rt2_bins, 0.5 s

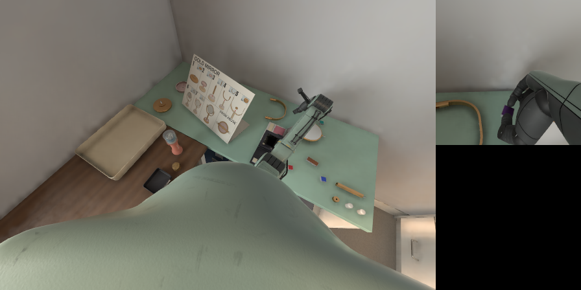R 748 -369 62, 30 25 -92, 64 -77 1, 9, tips 23 36 129, 24 74 131, 8 54 76, -13 51 68. Base. Camera 94 10 719, 47 7 -88, 15 -99 0

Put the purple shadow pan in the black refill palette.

0 68 154 172 136 119 74 255 128 128 128 128 128 128 128 128 128 128 128 128 128 128 128
